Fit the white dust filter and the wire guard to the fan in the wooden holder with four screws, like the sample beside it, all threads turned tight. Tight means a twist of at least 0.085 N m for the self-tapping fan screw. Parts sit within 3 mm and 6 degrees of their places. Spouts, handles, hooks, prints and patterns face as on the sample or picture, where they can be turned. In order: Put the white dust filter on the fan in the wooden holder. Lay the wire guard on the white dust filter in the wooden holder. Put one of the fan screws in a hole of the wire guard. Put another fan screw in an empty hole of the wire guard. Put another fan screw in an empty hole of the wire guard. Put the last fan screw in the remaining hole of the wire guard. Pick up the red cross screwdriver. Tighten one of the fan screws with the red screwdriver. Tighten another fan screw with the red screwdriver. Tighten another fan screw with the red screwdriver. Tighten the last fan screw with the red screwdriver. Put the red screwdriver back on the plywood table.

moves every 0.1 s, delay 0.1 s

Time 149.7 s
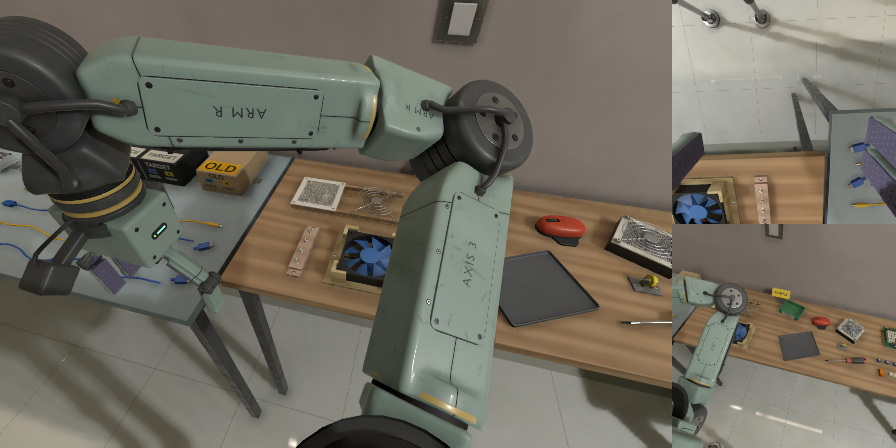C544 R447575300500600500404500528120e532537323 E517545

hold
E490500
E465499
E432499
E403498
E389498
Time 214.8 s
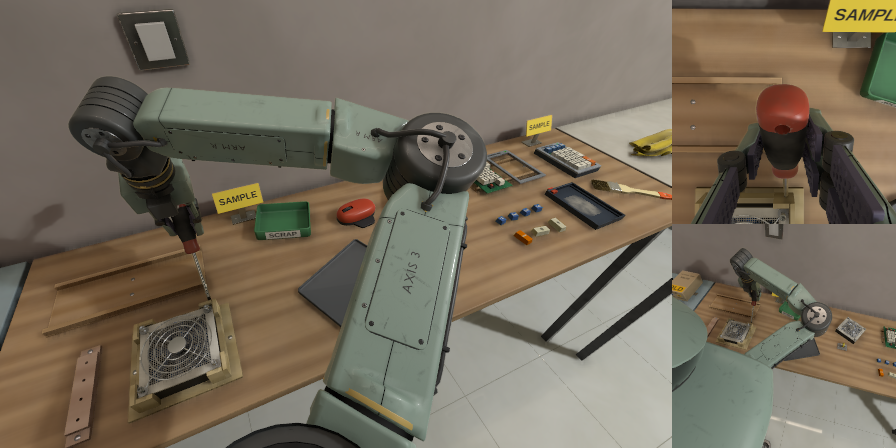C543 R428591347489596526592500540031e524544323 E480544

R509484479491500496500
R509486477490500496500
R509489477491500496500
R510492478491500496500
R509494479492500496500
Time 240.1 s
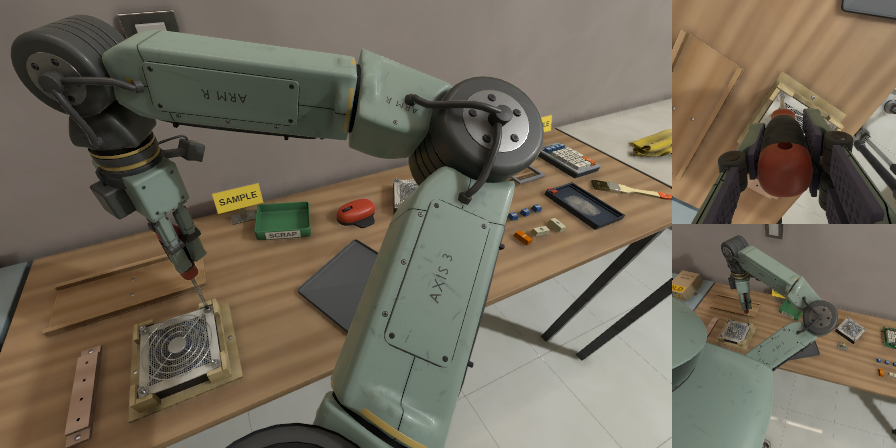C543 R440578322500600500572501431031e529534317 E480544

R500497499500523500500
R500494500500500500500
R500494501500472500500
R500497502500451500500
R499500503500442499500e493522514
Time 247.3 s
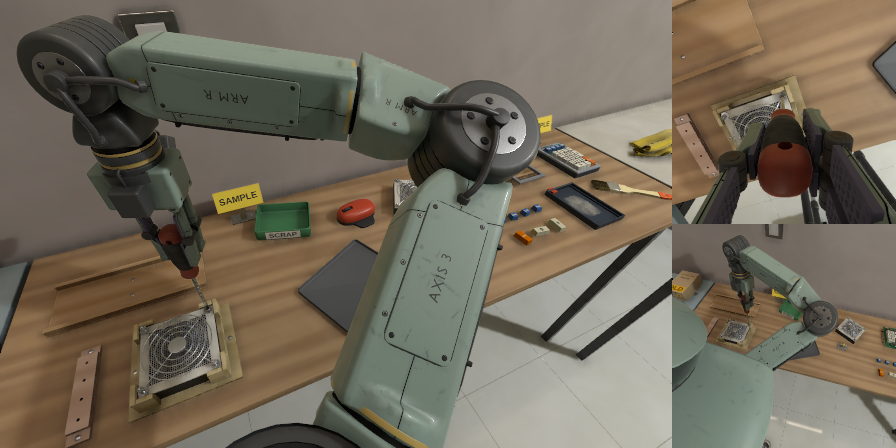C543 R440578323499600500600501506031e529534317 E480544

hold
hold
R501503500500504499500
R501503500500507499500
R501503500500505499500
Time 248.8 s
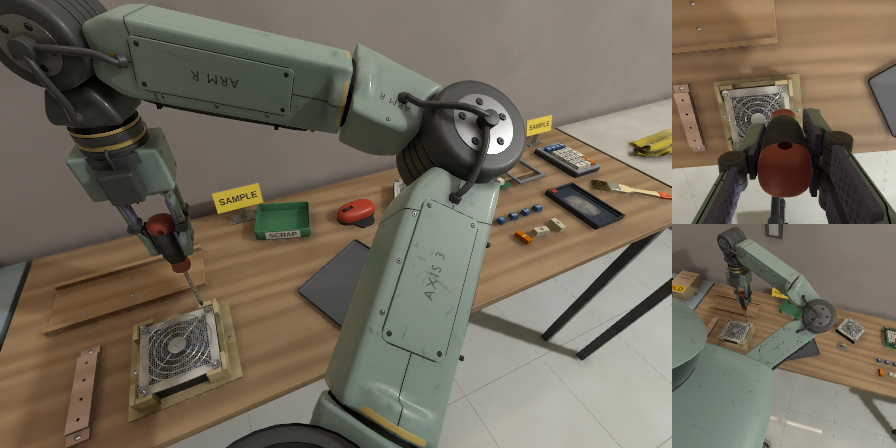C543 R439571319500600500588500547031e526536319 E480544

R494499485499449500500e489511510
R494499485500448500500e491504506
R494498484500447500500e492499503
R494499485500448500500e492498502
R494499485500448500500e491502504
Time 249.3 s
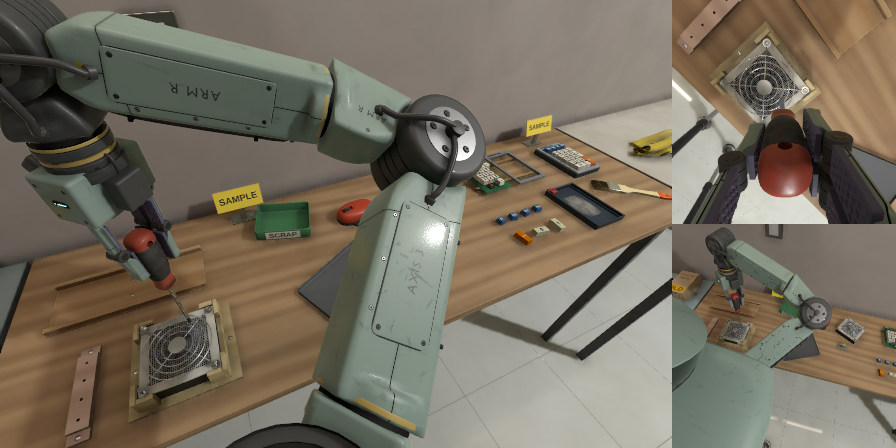C543 R436571311500600500509500600031e520539323 E480544

R494499485499448501500e492499502
R493499485499448500500e491499503
R494499486500448500500e489500504
R494499485500447500500e490500503
R494499485500449500500e489502504
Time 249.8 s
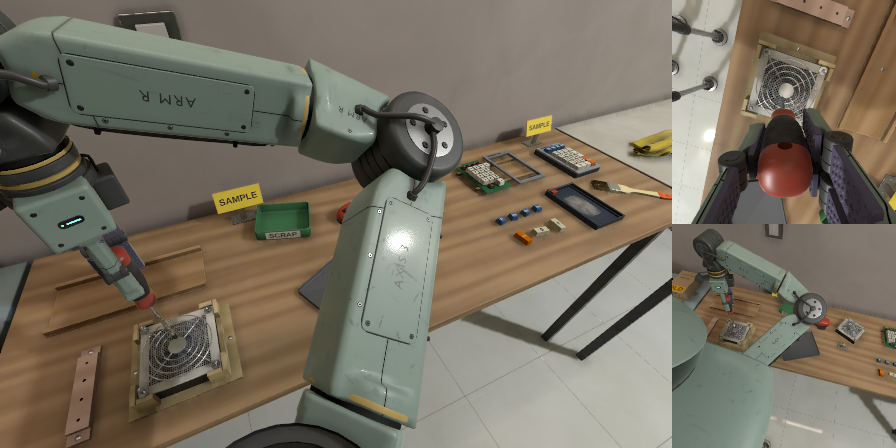C543 R433571303500600500422500562031e515539325 E480544

R494498485499447500500e489499503
R494498485499447500500e488501504
R494499485500448501500e488501503
R494499486500448501500e490496500
R494499485500448500500e487498502
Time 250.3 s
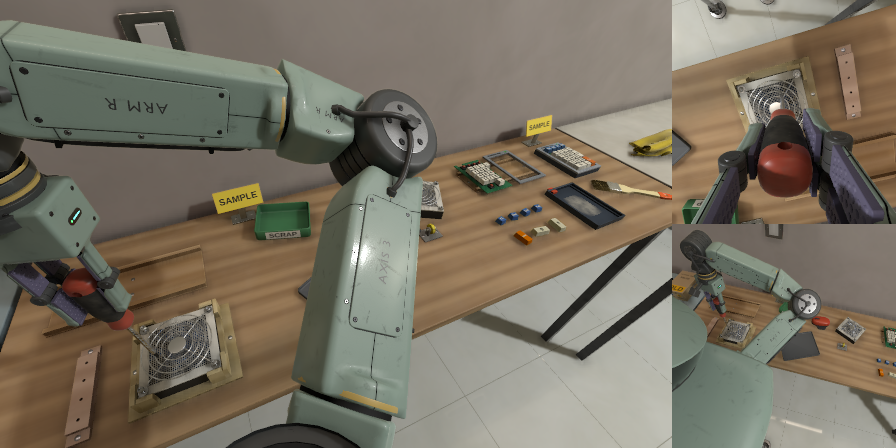C543 R429570294500600500406500466031e509539326 E480544

R494499485500449500500e486500503
R494499486500449500500e487498501
R495499487500453500500e487500502
R496501490500464500500e487506504
R497503494499478500500e493503502
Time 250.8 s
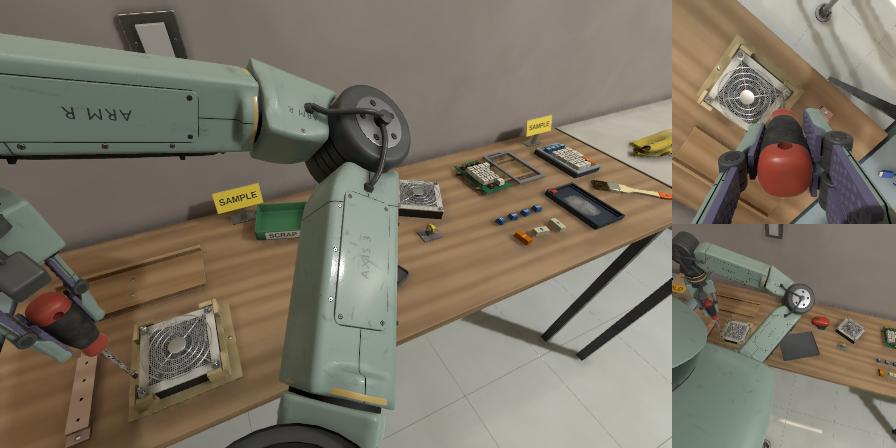C543 R427570287500600500465500406031e501540328 E480544

R499502497499489500500e499498499
R500500499
hold
hold
R500505501501502500500
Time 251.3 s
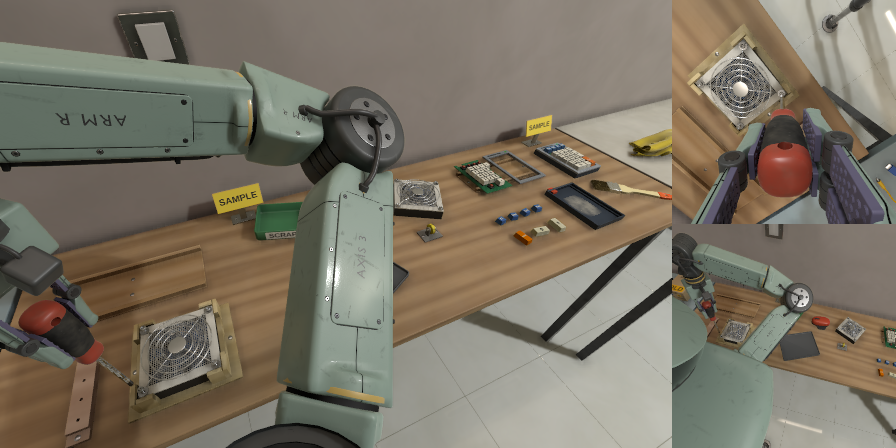C543 R426570286500600499474499403031e501539327 E480544

R500510501501503500500
R499511500501503500500
R499511500500504500500
R500510500500507500500
R500508500500513500500
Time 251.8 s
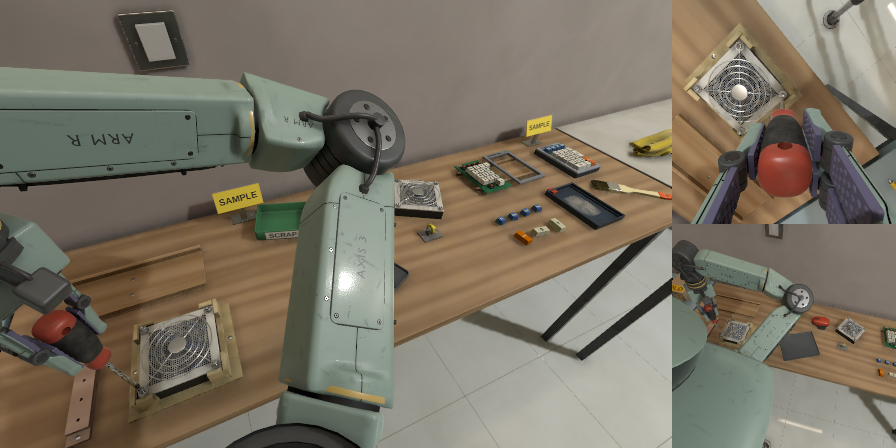C543 R426576286500600501466501406031e502540328 E480544

R499505500500530501500
R498503500501547500500
R497503500501555500500e506484492
R498503501501555500500e500497498
R498503502500556500500e500500500
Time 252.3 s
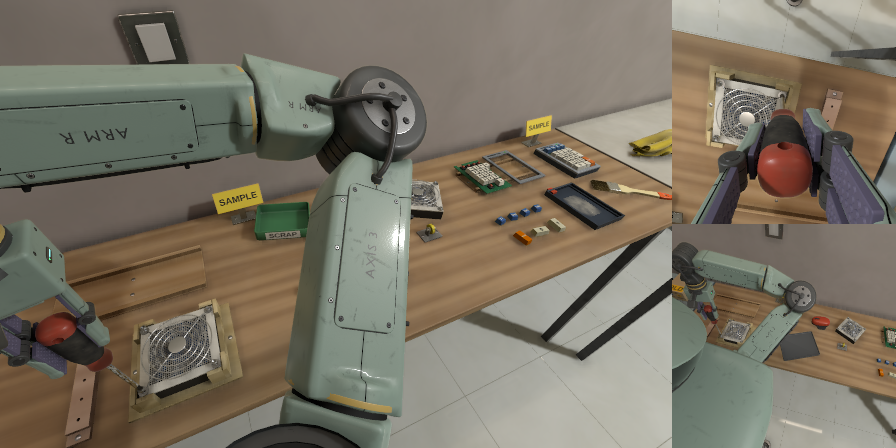C543 R425577286500600500408500461031e505533324 E480544

R498503502500558501500e500502501
R498502502501558500500e499502502
R499502503501557500500e501498499
R499502503501557500500e502498499
R500502503501557500500e501501500
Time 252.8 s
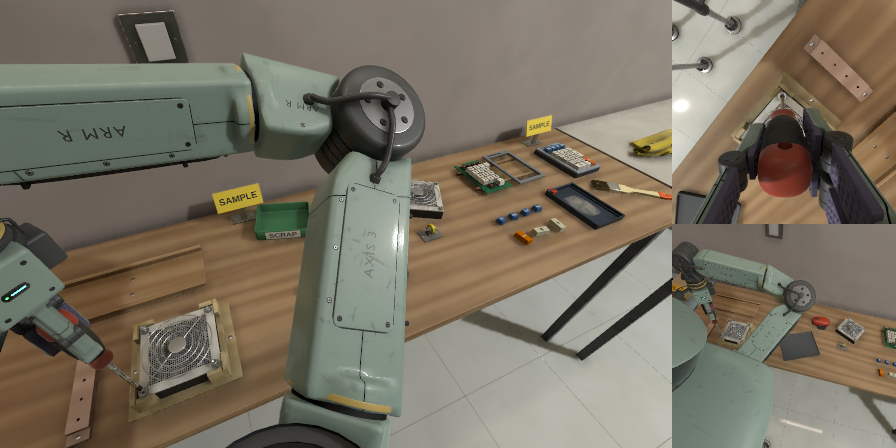C543 R424577287500600500422500562031e505533324 E480544

R500502503501557500500e502500500
R501502503501556500500e503499499
R501502502501556500500e502500500
R502502502501557500500e502500500
R502502502501557500500e502500500
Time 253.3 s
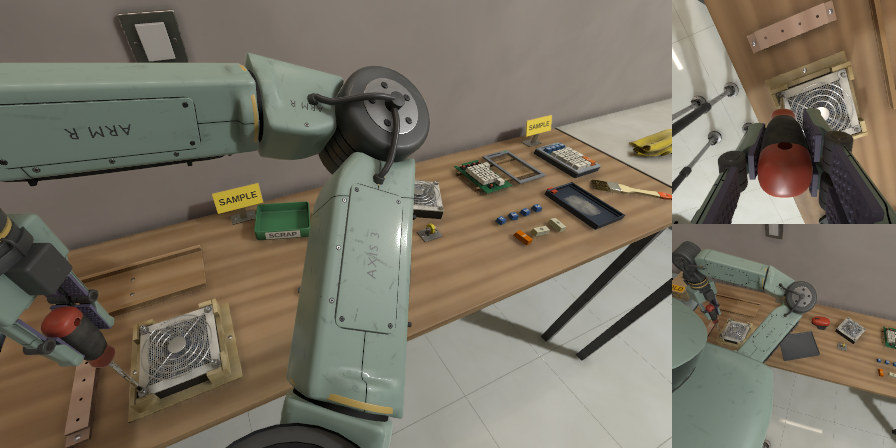C543 R425577288500600499518501598031e506533324 E480544

R502502501501555500500e501502500
R502502501501555500500e502497497
R502502500501556500500e503496497
R502502500501557500500e501500500
R502502500501557500500e499503502
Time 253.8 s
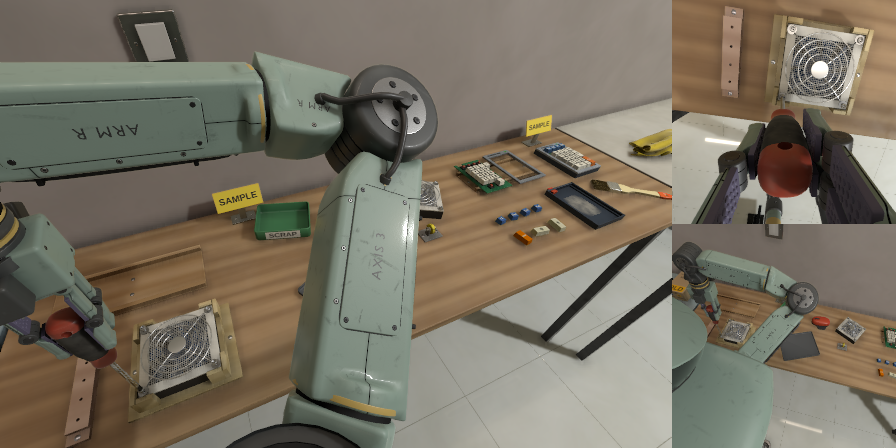C543 R426577288500600500594500533031e508533324 E480544

R502502499500557500500e501499499
R501502499501556500500e503492495
R501502498501551500500e504489493
R500501499500544500500e502492495
R500498500500524500500
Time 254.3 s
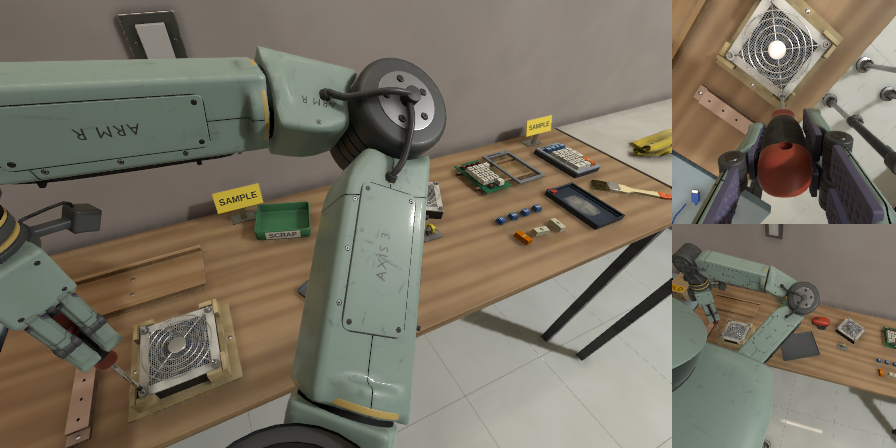C543 R427577288500600500580500440031e509530322 E480544

R500494500500500500500e497503502
R500494501501472500500e490517511
R499497502501451500500e487522513
R498500502500443499500
R499500501500441499500e484526513
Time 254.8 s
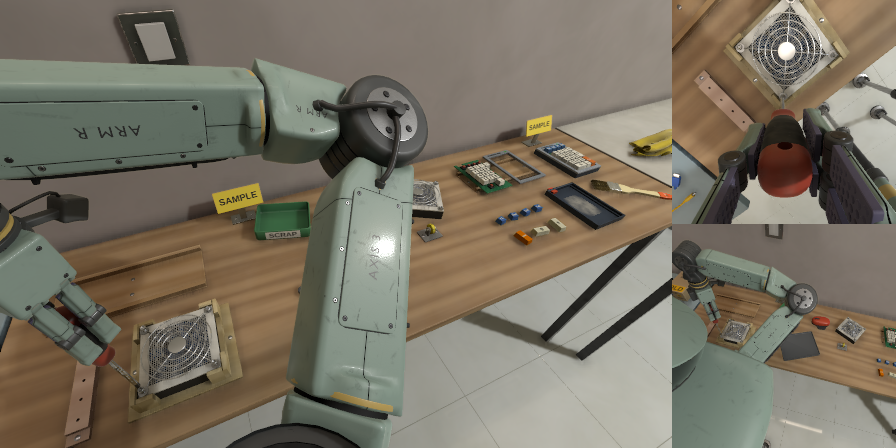C543 R426575288500600500600500493031e504539327 E480544

R498500502500441500500e490515507
R498500501500441500500e498501501
R498499500500440500500e499496499
R498499500500440500500e499497499
R497500500500441500500e499498499
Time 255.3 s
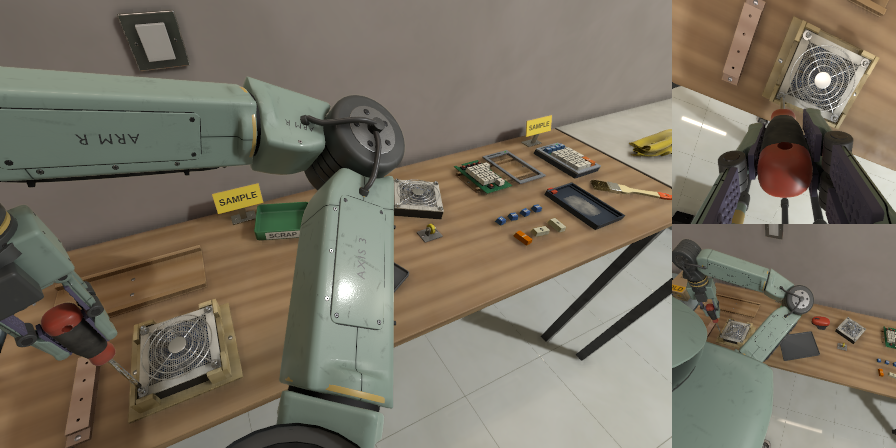C543 R425575289500600500550500587031e501542328 E480544

R498500499500441500500e499497499
R498500498500441500500e499497499
R499500498500441500500e497498499
R499500498500441500500e497502501
R500500498500441500500e497502501
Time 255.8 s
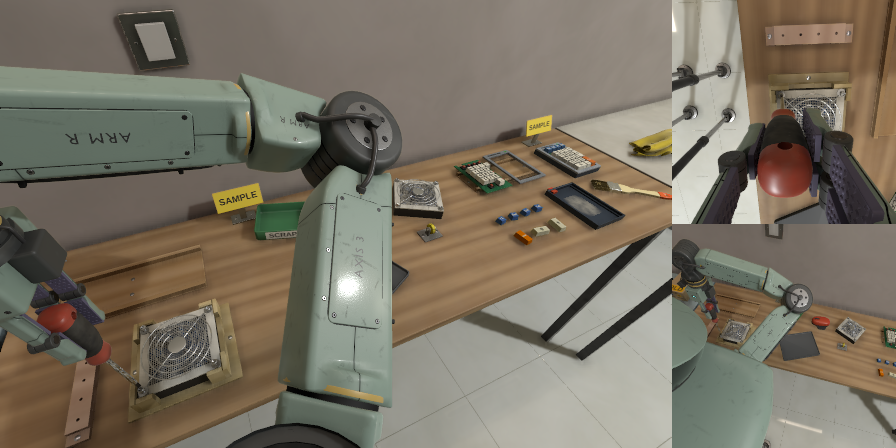C543 R424575288500600500443500583031e500541328 E480544

R500500497500442500500e499499500
R501499497500442500500e501497499
R502500498500442499500e501498499
R502500499500441499500e498503501
R501500499500441500500e499503501
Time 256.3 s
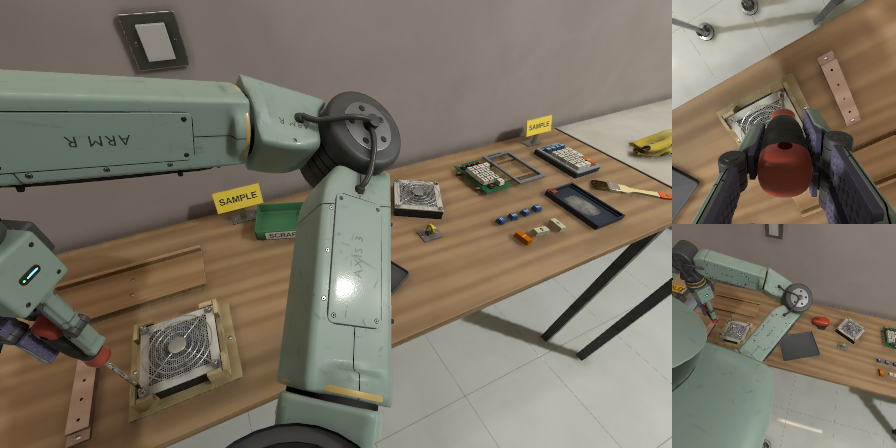C543 R425576287500600500401500486031e500541328 E480544

R502499499500441500500e502500500
R502499499500446500500e503498499
R502500500500452500500e501501500
R501500500500471500500
hold
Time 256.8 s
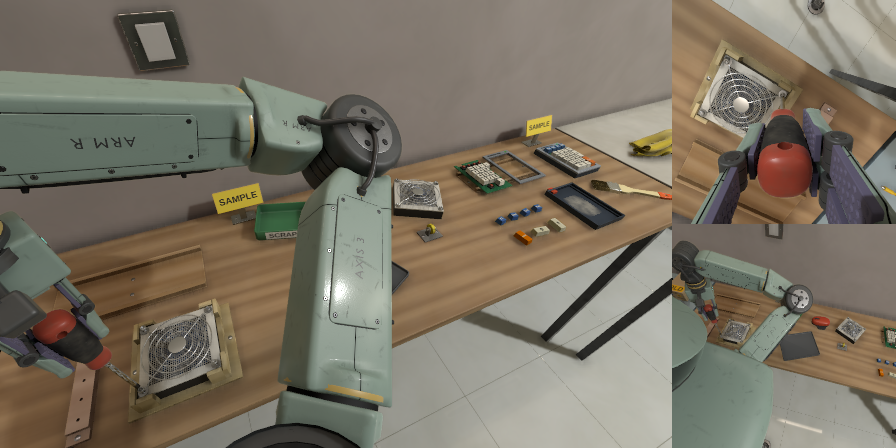C543 R426576286500600500449500414031e501543329 E480544

hold
hold
R500504500500505500500
R500508499500513500500
R500506499500531500500
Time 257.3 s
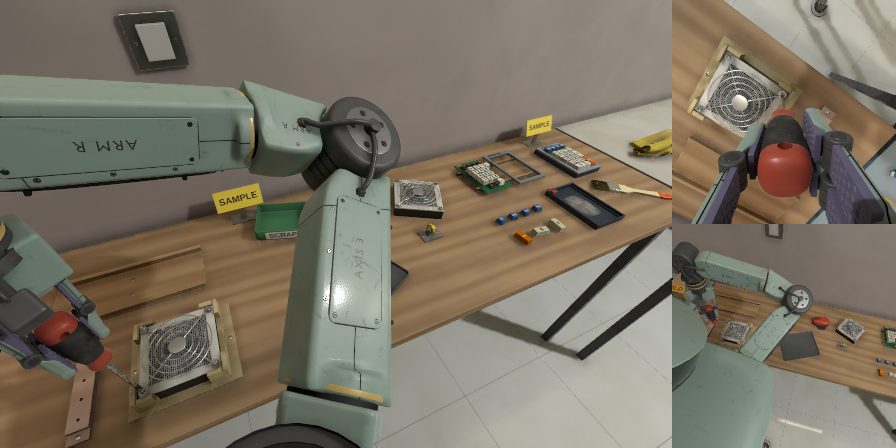C543 R426577286500600500442500419031e501542328 E480544

R499502500500549500500e515470485
R498502501500558500500e511475487
R498502501500559500500e503491495
R498502502500560500500e500498499
R499502502500560500500e500500500
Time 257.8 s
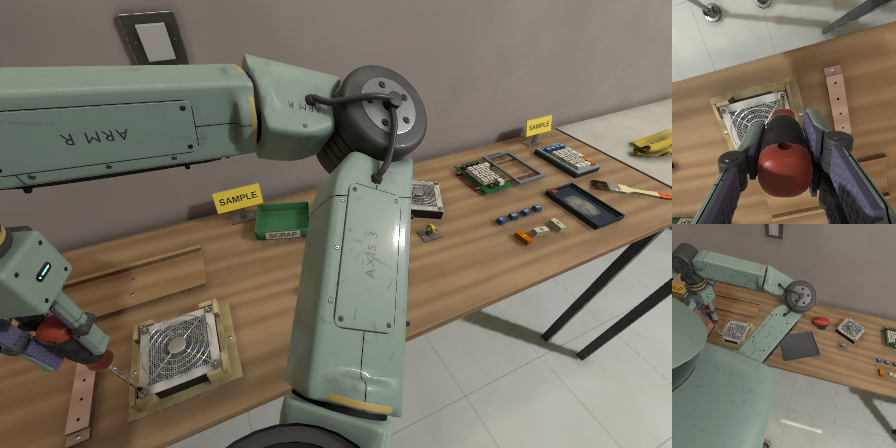C543 R425577287500600500400500507031e505533324 E480544

R499502502500560500500e500501500
R500502503500560500500e500502501
R500502503500560500500e501502501
R501502503501560500500e502500500
R501502502501558500500e502499499
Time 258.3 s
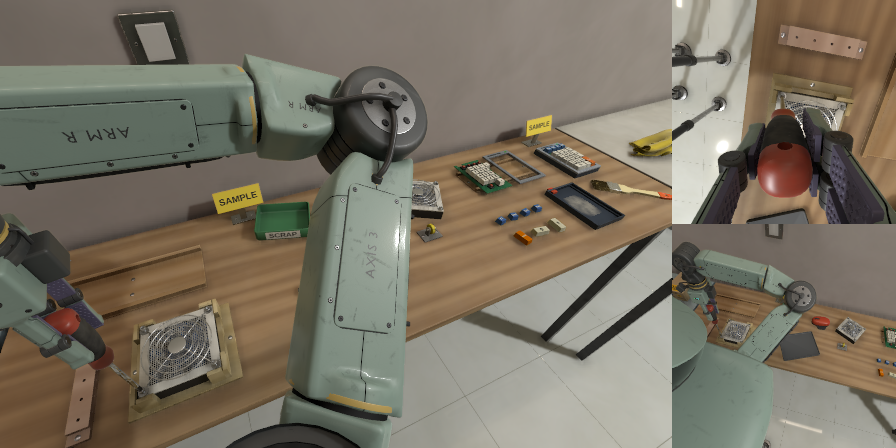C543 R425577288500600500463500593031e506533324 E480544

R502502502501560500500e503499499
R502502502501561500500e504497498
R502502502500560500500e504498498
R503502501500559500500e503500499
R503502500501558500500e501502501
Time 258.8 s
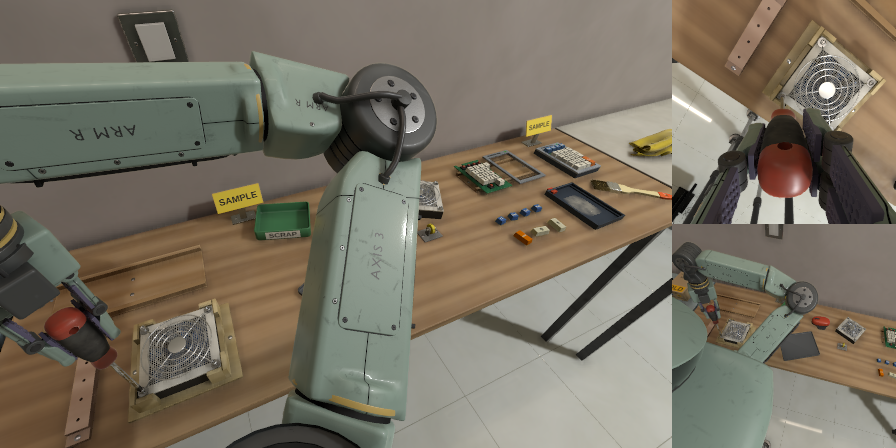C543 R426577288499600500568501573031e508533323 E480544

R503502500501560499500e502496498
R502502500500559499500e503494496
R502502499500561500500e502498498
R502502498501558499500e499501501
R501502498500554499500e502492495
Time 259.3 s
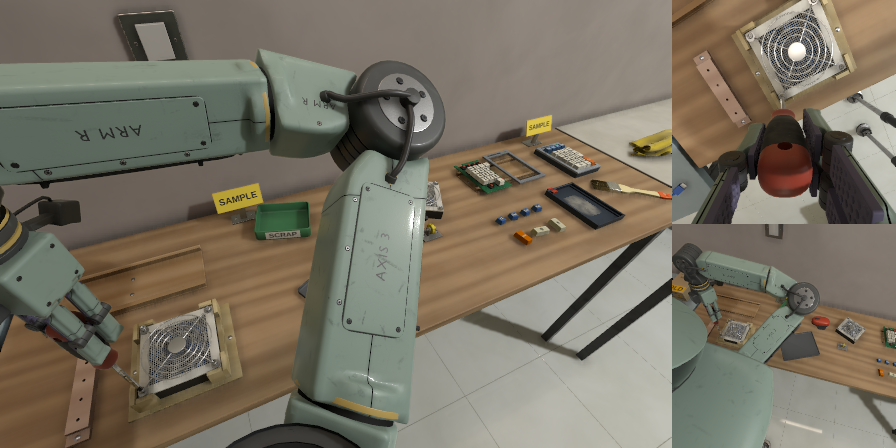C543 R427577288499600500596501471031e509532323 E480544

R501501499500545499500e504488493
R501497499500524500500
R501494500500500500500e497503502
R500494501500472499500e489517512
R499497502500451499500e483529518
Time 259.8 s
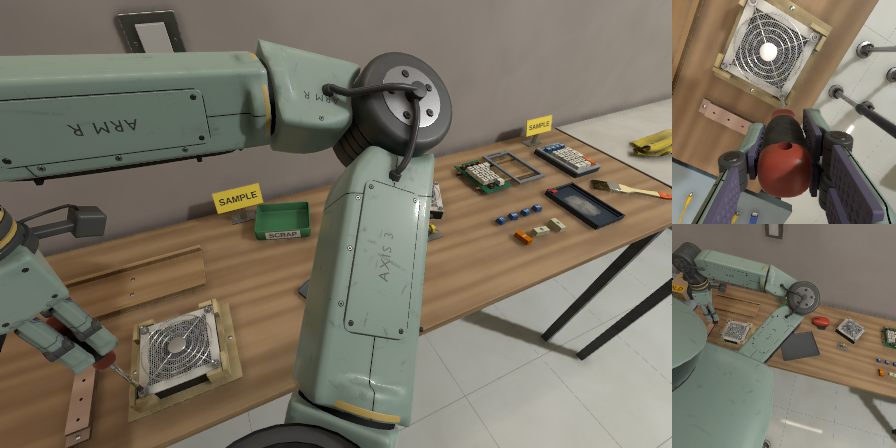C543 R427576288500600500587500451031e508532323 E480544

R498500502500443500500
R498500502500442500500e485526513
R498500502501440500500e491512506
R498500501501440500500e497501501
R498500500500441500500e498498499
